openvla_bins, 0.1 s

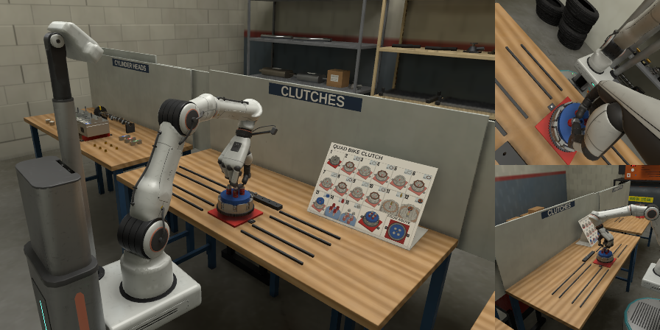R -22 83 1540, 7 86 51, -50 47 -73, 3, tips 24 49 155, 26 83 157, 9 64 89, -14 59 79, -31 60 72. Base. Camera 755, 2 -93 -36

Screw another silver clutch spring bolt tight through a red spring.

128 128 127 129 85 111 17 128 128 128 128 130 128 128 127 132 128 127 132 128 126 130 128 128 128
